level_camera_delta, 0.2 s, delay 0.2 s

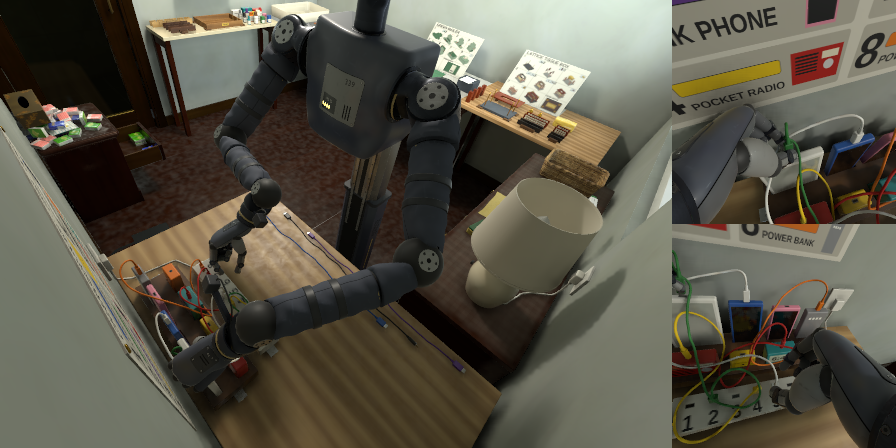R -191 697 476, 8 93 -37, -98 0 -21, 13, tips 15 27 124, 15 67 125, 6 43 74, -10 41 66, -21 39 60. L -214 676 249, -33 87 36, 68 -5 73, 0, tips 20 -44 124, 15 -62 126, 7 -45 62, -10 -43 56, -22 -42 50. Base. Camera 856, 9 72 69, 99 -12 0

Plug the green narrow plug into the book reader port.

R500500499500500500500t500500500i500500500m500499499r500500500l501500500 L502499499500500499501t498483493i504521493m500500500r500500501l500500500 B500500500
